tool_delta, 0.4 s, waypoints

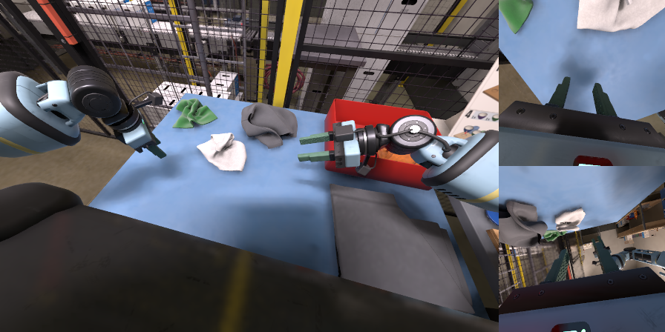R 146 337 297, -87 44 22, -24 0 -97, 50. L -277 379 338, 8 98 20, 53 13 -84, 44. Base. Head 14 54. Camera 499, 0 81 58, 100 0 0

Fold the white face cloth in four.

R500500500500500500500 L524471514492507467501 B500500500
